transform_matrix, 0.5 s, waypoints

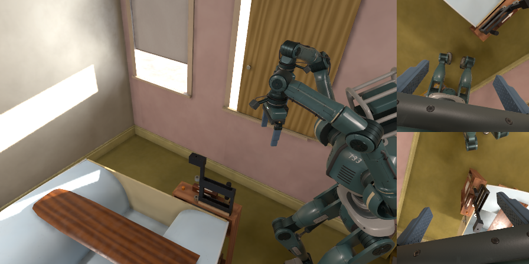R 338 -243 1301, 0 0 -100, 0 100 0, 110. L 460 6 1284, 0 0 -100, 0 -100 0, 110. Base. Camera 815 815 1873, -10 -81 -58, -100 9 4
right matrix: -1.000 0.001 -0.001 0.338 0.001 1.000 -0.001 -0.243 0.001 -0.001 -1.000 1.301; gripper: 0.110
left matrix: 1.000 0.000 0.000 0.460 0.000 -1.000 -0.002 0.006 0.000 0.002 -1.000 1.284; gripper: 0.110
base: 0.000 0.000 0.000

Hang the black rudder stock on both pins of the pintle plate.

right matrix: -1.000 0.001 -0.001 0.338 0.001 1.000 0.000 -0.244 0.001 0.000 -1.000 1.301
left matrix: 1.000 0.000 0.000 0.460 0.000 -1.000 -0.001 0.005 0.000 0.001 -1.000 1.284
base: 0.009 -0.087 0.127
